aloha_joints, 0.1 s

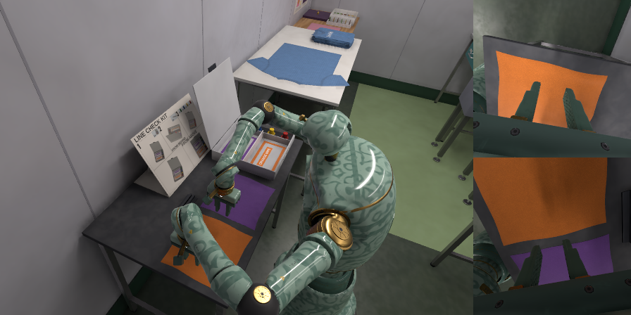R joints 133 -10 -111 80 -84 86 -21, 467 111 909, 1 0 -100, 97 -23 1, 32. L joints 127 60 -108 106 134 -107 -25, 513 320 902, -2 1 -100, 97 -23 -2, 36. Torso joints 187. Base. Camera 315 759 1765, 13 -74 -66, -97 -22 6
[2.210, 1.049, -1.886, 1.849, 2.345, -1.869, -0.443, 0.33, 2.315, -0.175, -1.929, 1.401, -1.461, 1.493, -0.364, 0.29, 0.187, 0.000, 0.000, 0.000]

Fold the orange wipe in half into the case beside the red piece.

[2.179, 1.050, -1.882, 1.848, 2.314, -1.845, -0.464, 0.33, 2.293, -0.177, -1.941, 1.408, -1.471, 1.470, -0.338, 0.33, 0.187, 0.000, 0.000, 0.000]
